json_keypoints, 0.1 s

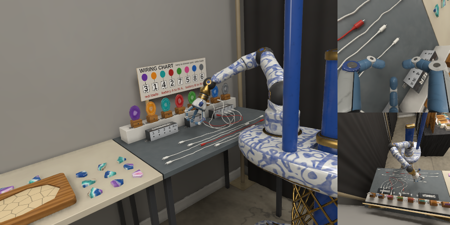R 528 144 918, 10 55 -83, 92 26 28, 41, tips 0 -29 133, 25 14 133, -25 14 132. Base. Camera -491 943 1347, 81 -52 -26, -56 -82 -11
{"arm": {"points": [515.5, 77.6, 1017.4, 499.3, 135.8, 909.2, 555.9, 151.5, 926.6], "thumb": [0.0, -28.6, 132.8], "index": [24.6, 14.1, 133.0], "middle": [-25.2, 14.3, 132.3]}, "base": [0.0, 0.0, 0.000]}

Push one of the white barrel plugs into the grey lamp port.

{"arm": {"points": [520.0, 110.2, 998.9, 496.4, 165.5, 890.7, 550.9, 187.8, 907.5], "thumb": [0.0, -28.5, 132.8], "index": [24.7, 14.2, 133.0], "middle": [-25.6, 14.8, 132.5]}, "base": [0.1, 0.0, 0.000]}
